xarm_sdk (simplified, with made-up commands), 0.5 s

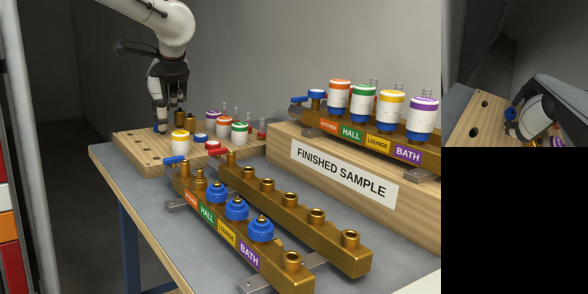R 681 165 910, 0 0 -100, 44 90 0, 27, tips 21 33 176, 22 100 177, 9 62 105, -14 57 94, -30 55 85. Base. Camera 153 -672 1202, 62 70 -34, 75 -66 2
arm.set_servo_cartesian([681.2, 165.2, 910.2, -179.8, -0.2, 154.0])
arm.set_gripper_position(168)
arm.move_thumb(21.0, 32.9, 176.5)
arm.move_index(21.8, 100.1, 177.5)
arm.move_middle(9.1, 62.2, 105.0)
arm.move_ring(-13.9, 57.0, 94.0)
arm.move_little(-30.2, 55.1, 84.8)
base.move(0.0, 0.0, 0.0)

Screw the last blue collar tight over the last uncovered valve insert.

arm.set_servo_cartesian([681.7, 164.8, 910.1, -180.0, -0.4, 154.0])
arm.set_gripper_position(130)
arm.move_thumb(21.0, 38.0, 176.5)
arm.move_index(20.8, 97.1, 177.5)
arm.move_middle(9.0, 61.9, 104.6)
arm.move_ring(-14.0, 57.1, 93.9)
arm.move_little(-30.2, 55.6, 84.3)
base.move(0.1, 0.0, 0.0)
